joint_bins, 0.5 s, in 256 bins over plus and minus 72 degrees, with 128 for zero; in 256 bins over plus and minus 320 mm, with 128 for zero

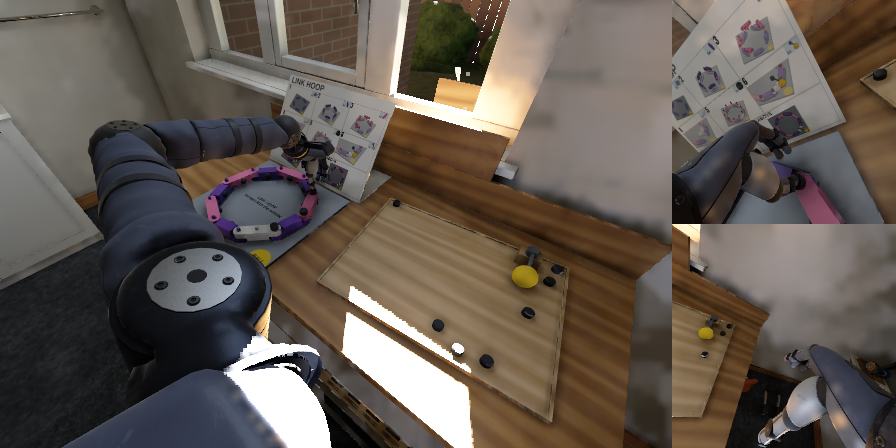R joints 111 36 -80 112 79 -96 74, 500 -97 1061, 0 0 -100, 100 0 0, 96, tips 15 -12 123, 21 106 124, 4 106 125, -13 107 122, -28 104 102. L joints 76 96 -91 84 77 -42 26, 441 678 802, -1 0 -100, -87 -50 1, 31, tips 15 -24 125, 24 -70 126, 6 -70 125, -10 -40 66, -21 -39 60. Torso joints 568. Head 56 43. Camera 96 68 1284, 41 60 -68, 83 -56 0

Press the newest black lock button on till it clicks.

128 128 128 128 128 128 128 255 128 128 128 128 128 128 128 128 128 128 128 128 128 128 128 126 135 127 137 125 131 132 82 128 128 128 128 128 128 128 128 128 128 128 128 128 128 128 128 128 128
